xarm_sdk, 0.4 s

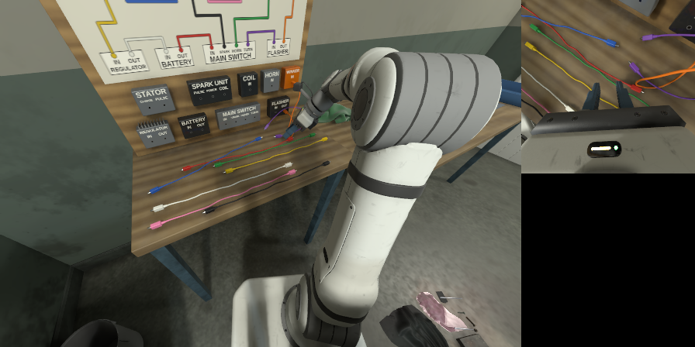R 586 -5 897, 27 50 -82, 89 -46 0, 29. Base. Camera 4 144 1255, 71 -5 -70, -7 -100 0
arm.set_servo_cartesian([586.1, -5.1, 896.8, 179.7, -34.8, 62.8])
arm.set_gripper_position(226)
base.move(0.0, 0.0, 0.0)

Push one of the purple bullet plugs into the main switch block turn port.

arm.set_servo_cartesian([639.2, 40.0, 875.3, 180.0, -32.0, 71.6])
base.move(-0.2, 0.0, 0.0)
